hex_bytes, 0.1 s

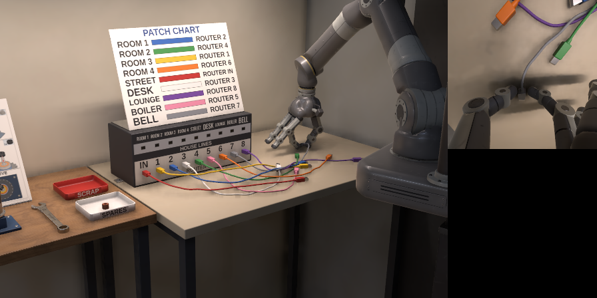R 281 578 1953, -3 100 6, -94 0 -35, 20, tips 0 -23 175, 30 124 157, 0 21 178, -30 122 160. Base. Camera 604, 0 29 96, 100 0 0

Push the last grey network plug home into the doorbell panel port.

7F88047F27F98AB7D0DDE800800800800800800800800800800800800800800800
